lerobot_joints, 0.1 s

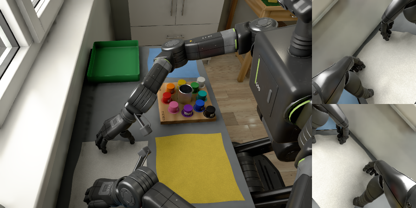R joints 86 6 -77 79 41 -73 55, 607 89 14, 1 1 -100, 95 31 2, 84, tips 15 -9 123, 21 90 126, 5 91 125, -13 91 122, -27 91 109. L joints 94 57 -89 97 66 -51 31, 607 271 15, 1 0 -100, -96 28 -1, 70, tips 16 -2 124, 21 -87 126, 4 -86 125, -12 -87 122, -28 -89 109. Torso joints 152. Base. Camera 476 502 687, -1 -67 -74, -100 1 0
{"right_j1.pos": 85.5, "right_j2.pos": 5.8, "right_j3.pos": -77.4, "right_j4.pos": 78.6, "right_j5.pos": 41.3, "right_j6.pos": -73.3, "right_j7.pos": 54.5, "right_grip.pos": 88, "right_thumb_x.pos": 14.8, "right_thumb_y.pos": -8.5, "right_thumb_z.pos": 122.5, "right_index_x.pos": 21.2, "right_index_y.pos": 90.5, "right_index_z.pos": 125.5, "right_middle_x.pos": 4.5, "right_middle_y.pos": 91.3, "right_middle_z.pos": 124.6, "right_ring_x.pos": -12.6, "right_ring_y.pos": 91.1, "right_ring_z.pos": 121.8, "right_little_x.pos": -27.0, "right_little_y.pos": 90.8, "right_little_z.pos": 108.6, "left_j1.pos": 94.1, "left_j2.pos": 57.4, "left_j3.pos": -89.3, "left_j4.pos": 96.7, "left_j5.pos": 66.3, "left_j6.pos": -50.8, "left_j7.pos": 30.9, "left_grip.pos": 72, "left_thumb_x.pos": 15.7, "left_thumb_y.pos": -2.1, "left_thumb_z.pos": 124.3, "left_index_x.pos": 21.0, "left_index_y.pos": -86.8, "left_index_z.pos": 125.5, "left_middle_x.pos": 4.2, "left_middle_y.pos": -86.4, "left_middle_z.pos": 125.3, "left_ring_x.pos": -12.4, "left_ring_y.pos": -87.2, "left_ring_z.pos": 121.6, "left_little_x.pos": -27.6, "left_little_y.pos": -88.6, "left_little_z.pos": 109.3, "t1.pos": 151.8, "forward.pos": 0.0, "left.pos": 0.0, "turn_left.pos": 0.0}

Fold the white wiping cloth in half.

{"right_j1.pos": 85.3, "right_j2.pos": 5.8, "right_j3.pos": -77.5, "right_j4.pos": 78.7, "right_j5.pos": 41.4, "right_j6.pos": -73.5, "right_j7.pos": 54.6, "right_grip.pos": 85, "right_thumb_x.pos": 14.8, "right_thumb_y.pos": -1.2, "right_thumb_z.pos": 124.2, "right_index_x.pos": 21.2, "right_index_y.pos": 93.1, "right_index_z.pos": 125.4, "right_middle_x.pos": 3.5, "right_middle_y.pos": 95.7, "right_middle_z.pos": 125.6, "right_ring_x.pos": -12.6, "right_ring_y.pos": 93.4, "right_ring_z.pos": 121.7, "right_little_x.pos": -27.6, "right_little_y.pos": 94.3, "right_little_z.pos": 107.2, "left_j1.pos": 93.9, "left_j2.pos": 57.7, "left_j3.pos": -89.3, "left_j4.pos": 96.9, "left_j5.pos": 66.2, "left_j6.pos": -50.5, "left_j7.pos": 30.9, "left_grip.pos": 80, "left_thumb_x.pos": 15.0, "left_thumb_y.pos": 1.6, "left_thumb_z.pos": 123.7, "left_index_x.pos": 21.2, "left_index_y.pos": -88.7, "left_index_z.pos": 125.5, "left_middle_x.pos": 4.3, "left_middle_y.pos": -88.6, "left_middle_z.pos": 125.4, "left_ring_x.pos": -12.4, "left_ring_y.pos": -89.1, "left_ring_z.pos": 121.4, "left_little_x.pos": -27.5, "left_little_y.pos": -90.4, "left_little_z.pos": 108.7, "t1.pos": 151.6, "forward.pos": 0.0, "left.pos": 0.0, "turn_left.pos": 0.0}
